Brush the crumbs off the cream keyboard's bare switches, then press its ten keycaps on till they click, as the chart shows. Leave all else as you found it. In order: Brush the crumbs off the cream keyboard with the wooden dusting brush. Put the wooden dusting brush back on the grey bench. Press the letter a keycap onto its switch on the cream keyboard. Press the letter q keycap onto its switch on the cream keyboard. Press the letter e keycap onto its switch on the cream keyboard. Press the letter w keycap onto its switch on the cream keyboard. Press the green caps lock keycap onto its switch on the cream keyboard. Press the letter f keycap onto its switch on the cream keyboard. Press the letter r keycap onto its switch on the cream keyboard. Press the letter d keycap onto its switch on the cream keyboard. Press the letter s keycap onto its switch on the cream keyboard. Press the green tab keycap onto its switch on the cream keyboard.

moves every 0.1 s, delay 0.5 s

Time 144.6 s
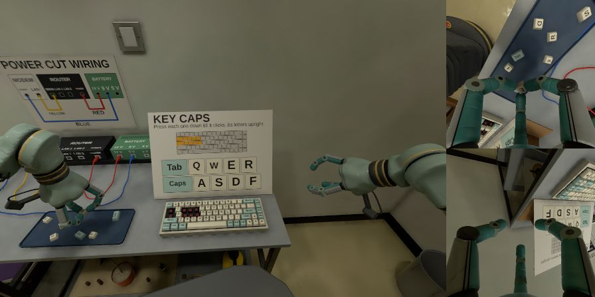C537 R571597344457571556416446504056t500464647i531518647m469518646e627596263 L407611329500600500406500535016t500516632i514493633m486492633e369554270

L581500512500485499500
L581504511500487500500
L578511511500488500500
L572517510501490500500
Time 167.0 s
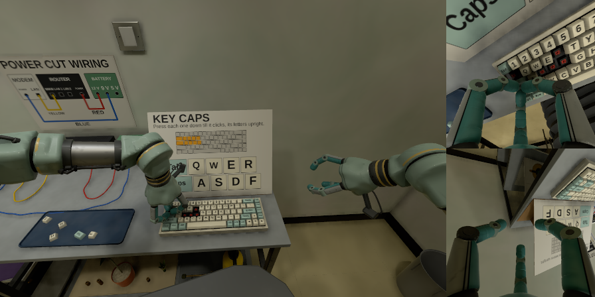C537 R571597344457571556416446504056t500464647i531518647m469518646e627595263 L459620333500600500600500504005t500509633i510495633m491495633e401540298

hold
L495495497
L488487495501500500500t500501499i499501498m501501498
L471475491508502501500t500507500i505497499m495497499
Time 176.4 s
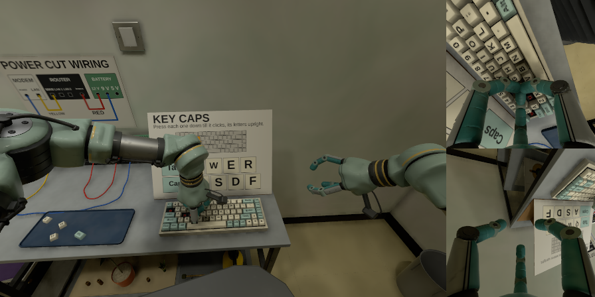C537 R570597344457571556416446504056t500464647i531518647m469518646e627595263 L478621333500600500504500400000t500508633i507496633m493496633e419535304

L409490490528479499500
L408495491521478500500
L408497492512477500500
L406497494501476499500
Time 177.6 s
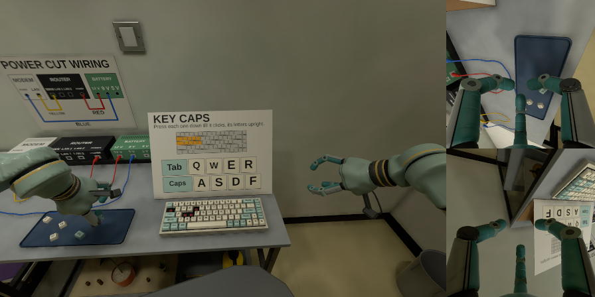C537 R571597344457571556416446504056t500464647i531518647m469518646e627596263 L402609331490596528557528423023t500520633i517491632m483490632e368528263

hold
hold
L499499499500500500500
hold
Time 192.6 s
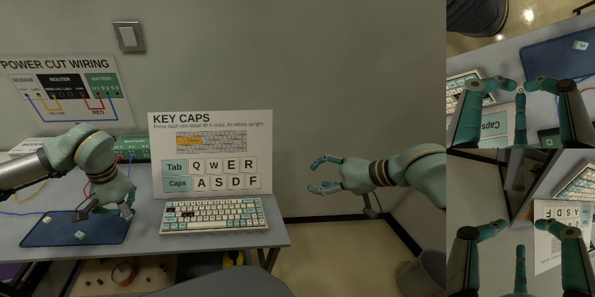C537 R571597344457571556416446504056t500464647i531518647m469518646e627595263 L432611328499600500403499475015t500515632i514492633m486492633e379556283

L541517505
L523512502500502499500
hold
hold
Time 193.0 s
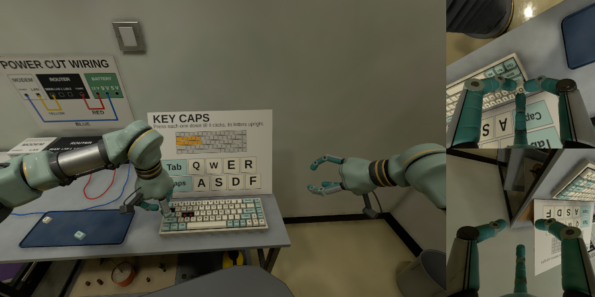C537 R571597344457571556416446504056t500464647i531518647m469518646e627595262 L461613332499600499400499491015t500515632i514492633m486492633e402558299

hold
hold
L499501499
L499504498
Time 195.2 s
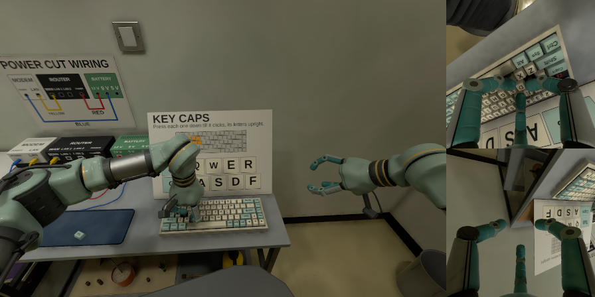C537 R570597344457571556416446504056t500464647i531518647m469518646e627595263 L474621333500600500400500496016t500515632i514492633m486492633e411564302

L499506499t500495500m505502500
L499506499t500498498i496502497m503502497
Lt500497498i496503497m504502497
hold
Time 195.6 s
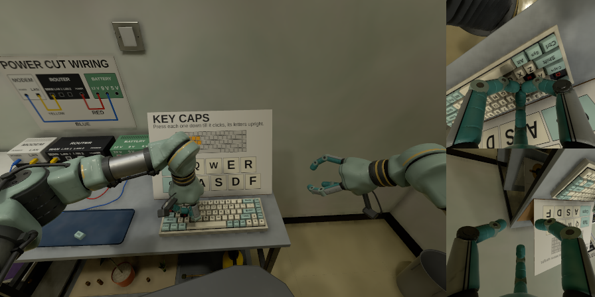C537 R570597344457571556416446504056t500464647i531518647m469518646e627595263 L474620333500600500400500496002t500509633i507495633m492496633e411563303

hold
L493496498
L484488498502501500500t500501499i499501499m501500499
L467475498506502499500t500507500i506497499m495497499
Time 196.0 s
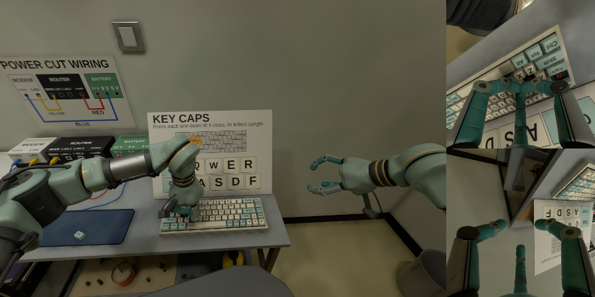C537 R570597344457571556416446504056t500464647i531518647m469518646e627595263 L474621334500600500400500496000t500508633i507496633m493496633e411564303

L451463497513503499500t500511500i510495499m491494499
L434462495520504500500i509495500m491495500
L422468494526505501500t500505500
L415479494528505505500
L412488494527506508500i501499500m499499500
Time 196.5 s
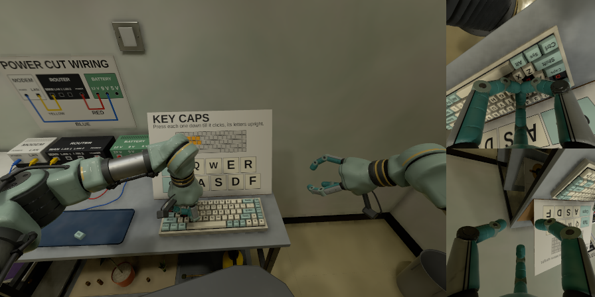C537 R570597344457571556416446504056t500464647i531518647m469518646e627595263 L472620333500600500400500497001t500509633i507496633m493496633e407562301

L411494495522506511500
L411497495516506513500
L410498496507505513500e459491442
L410498497498505512500
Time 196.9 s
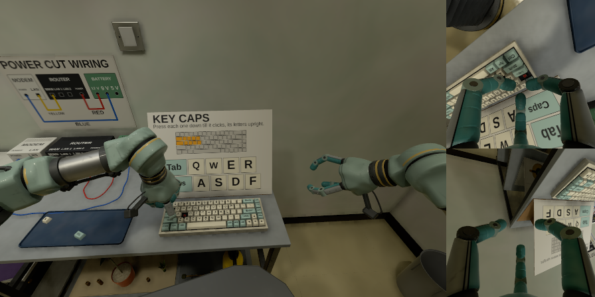C537 R570597344457571556416446504056t500464647i531518647m469518646e627595263 L452610334501598521400501501021t500519633i516491633m484491633e386557288

L409497498489505509500
L409498499481505504500
L408502499476506499500
L409506500473506494500
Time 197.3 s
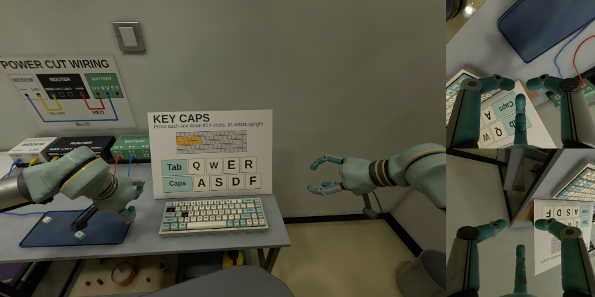C537 R571597344457571556416446504056t500464647i531518647m469518646e627595263 L425608334493590543401490506023t500519633i517490633m483490633e368556269

L413512499474506491500
L419515500477505490500
L434515499483504491500
L450512499489503494500
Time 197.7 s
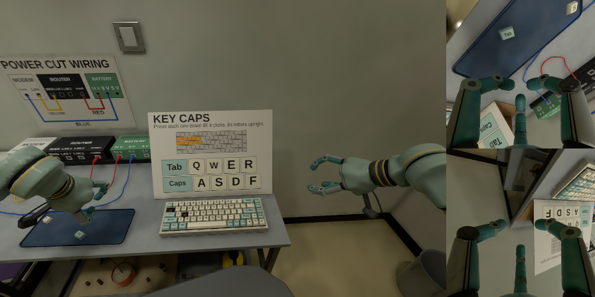C537 R571597344457571556416446504056t500464647i531518647m469518646e627595263 L397608334487593534403481513023t500519633i517490633m483490633e362551258

L470507498
L485503498
hold
hold
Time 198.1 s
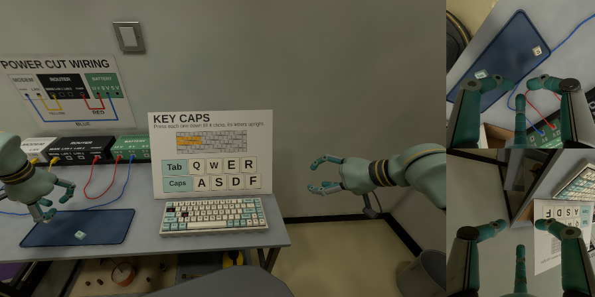C537 R571597344457571556416446504056t500464647i531518647m469518646e627595263 L371612334496600507403495522023t500519633i517490633m483490633e363550261

hold
hold
hold
hold
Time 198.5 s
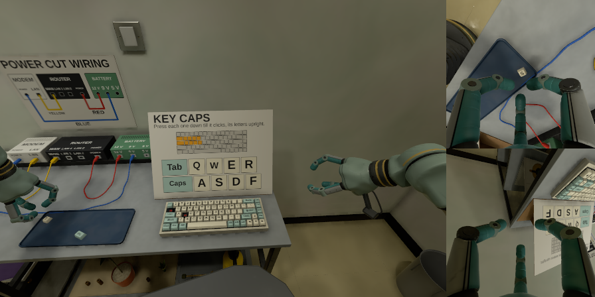C537 R571597344457571556416446504056t500464647i531518647m469518646e627595263 L361615334500600500403500525023t500519633i517490633m483490633e365550263

L501499499
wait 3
L500504499
L500511500
L500522500500501500500
L500531500500502500500
L500531499
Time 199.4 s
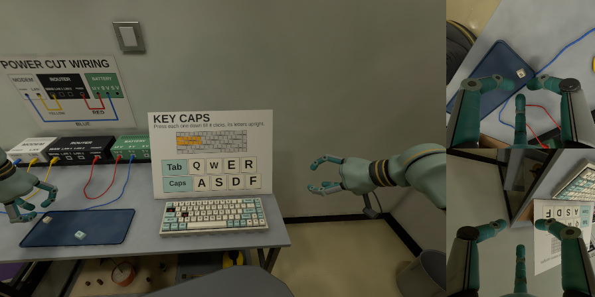C537 R571597344457571556416446504056t500464647i531518647m469518646e627595263 L361615334500600500403500525023t500519633i517490633m483490633e365550263

L501526499t500499500
L502515499t500498499i498502499m502502499
L503508499t500498500i498501500m502501500
L503503498t500498499i498501499m502501499
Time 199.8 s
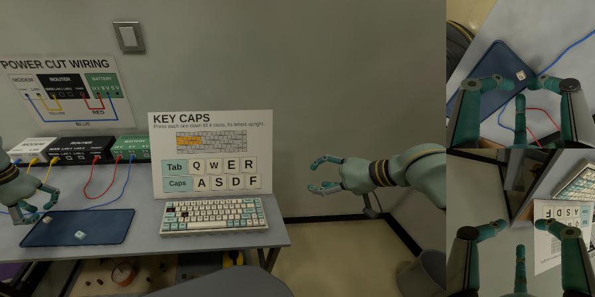C537 R571597344457571556416446504056t500464647i531518647m469518646e627595263 L361620334500600500403500525023t500519633i517490633m483490633e365553264

L502502498t500501500i500499500m500500501
Lt500501500i500500501
Li500500501
hold
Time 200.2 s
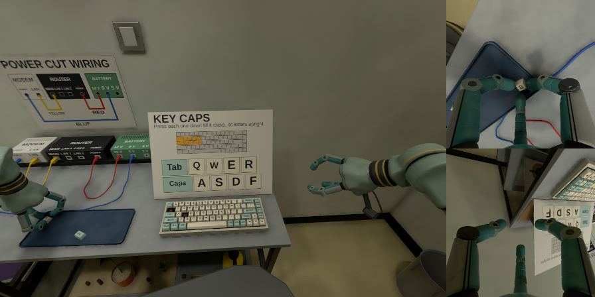C537 R571597344457571556416446504056t500464647i531518647m469518646e627595263 L362627334500600500404500526019t500518632i515491632m484491632e365557264

Lt500495500i495503500m505503500
hold
Lt500495500i495503499m505503499
Lt500499499i497502498m503502498
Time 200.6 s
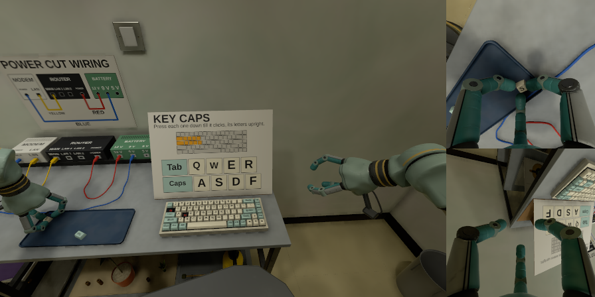C537 R571597344457571556416446504056t500464647i531518647m469518646e627595263 L362628334500600500404500526020t500518632i515491633m484491633e365557264

Lt500499498i497502497m503502497
hold
hold
hold
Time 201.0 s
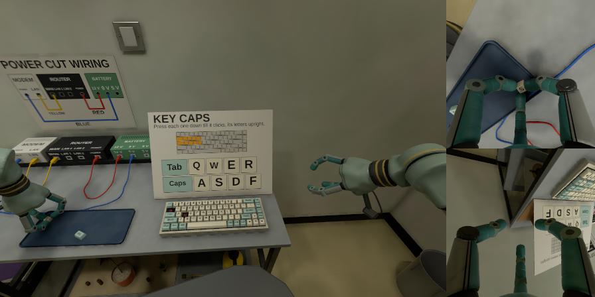C537 R571597344457571556416446504056t500464647i531518647m469518646e627595263 L362628334500600500404500526015t500515634i513492634m486492634e365557264

L503491499
L507481499500502500500
L517465500500511500500
L530454500500522500500
L548454500500535500500
L563462500500546500500
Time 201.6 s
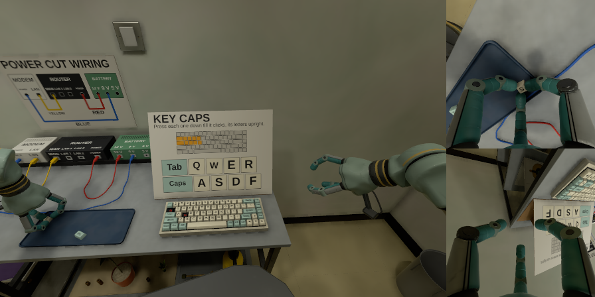C537 R571597344457571556416446504056t500464647i531518647m469518646e627595263 L362628334500600500404500526015t500516633i513493633m486492633e365557264

L574477499500555500500
L579488500500561500500
L580495500500565500500
L579497499500567499500
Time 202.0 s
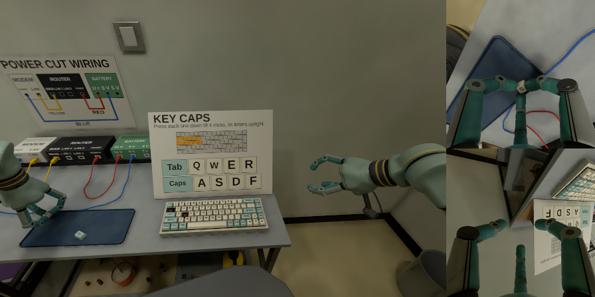C537 R571597344457571556416446504056t500464647i531518647m469518646e628595263 L368618334500600500408500538015t500516633i513493633m486493633e365551264

L577498499499568499500
L576498499499568499500
L575499500500568500500
L575499499500568500500
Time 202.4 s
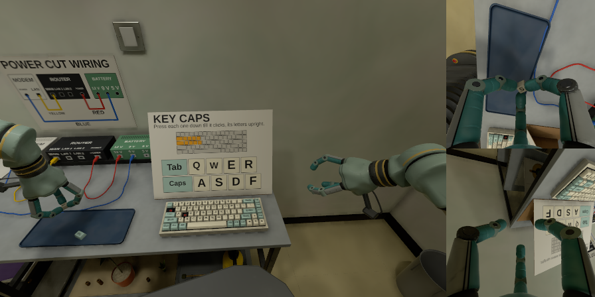C537 R571597344457571556416446504056t500464647i531518647m469518646e627595263 L386611334499600500436499577015t500516633i513493633m486493633e366547266

L577499500500568499500
L579499500500567499500
L581501500500565499500
L581504499500561499500
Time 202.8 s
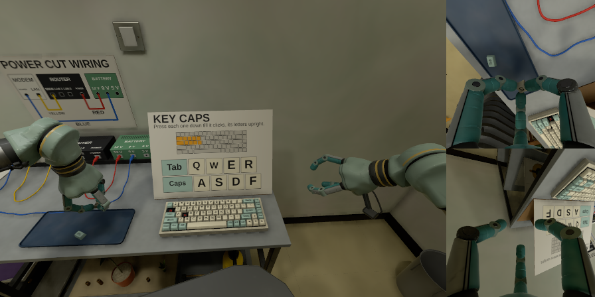C537 R571597344457571556416446504056t500464647i531518647m469518646e627595263 L410611334500600500502500600015t500516633i513493633m486493633e373544275

L579510499500554499500
L573516499500546499500
L558519499500533500500
L542517499500521500500
